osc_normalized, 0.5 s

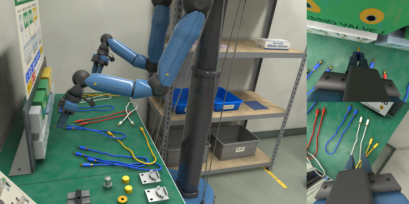R 422 -334 145, 34 30 -89, 67 -74 0, 24. L 603 120 71, 42 0 -91, 0 -100 0, 12. Base. Camera 528 1146 613, -29 -87 -39, -96 28 7

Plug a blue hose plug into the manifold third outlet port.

[0.000, 0.000, 0.000, 0.000, 0.000, 0.000, 0.49, 0.060, 0.001, -0.013, 0.000, 0.000, 0.000, 1.00, 0.000, 0.000, 0.000]
